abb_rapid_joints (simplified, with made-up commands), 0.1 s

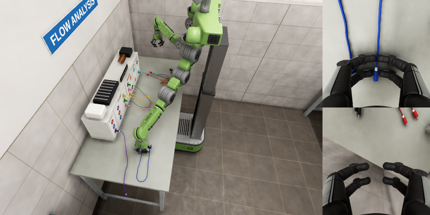R joints 32 -19 78 55 119 149 54, 420 -411 200, 0 0 -100, 84 54 0, 27, tips 18 -22 130, 18 22 130, -18 21 130, -18 -21 130. L joints 62 31 26 16 155 87 -84, 332 663 -1, 0 0 -100, 100 5 0, 0, tips 19 9 132, 18 -6 132, -18 -13 130, -18 13 130. Torso joints 845. Base. Camera 90 1252 1284, 11 -62 -78, -98 -18 0
T_ROB_R: MoveAbsJ [32.4,-19.5,77.5,55.3,119.2,149.0,54.1], v10, fine, tool0;
T_ROB_R: g_MoveTo 27.0;
T_ROB_R: Set_thumb [18.1,-21.5,130.4];
T_ROB_R: Set_index [18.4,21.5,130.0];
T_ROB_R: Set_middle [-18.4,21.3,130.1];
T_ROB_R: Set_ring [-18.4,-20.9,130.5];
T_ROB_L: MoveAbsJ [61.8,31.1,25.7,16.2,155.0,86.6,-84.5], v10, fine, tool0;
T_ROB_L: g_MoveTo 0.0;
T_ROB_L: Set_thumb [18.8,8.7,131.8];
T_ROB_L: Set_index [18.4,-6.1,132.0];
T_ROB_L: Set_middle [-18.4,-13.2,129.6];
T_ROB_L: Set_ring [-18.4,13.4,129.7];
Set_torso [844.5];
Set_base [0.0,0.0,0.0];

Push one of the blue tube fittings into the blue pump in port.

T_ROB_R: Set_index [18.4,21.4,130.1];
T_ROB_R: Set_middle [-18.4,21.6,130.0];
T_ROB_R: Set_ring [-18.4,-20.7,130.5];
T_ROB_L: MoveAbsJ [61.8,31.2,25.5,16.1,155.1,86.5,-84.5], v20, fine, tool0;
T_ROB_L: Set_thumb [18.8,-16.3,108.8];
T_ROB_L: Set_index [18.4,28.9,95.0];
T_ROB_L: Set_middle [-18.4,20.8,99.6];
T_ROB_L: Set_ring [-18.4,-20.6,99.7];
Set_base [0.1,0.1,0.0];
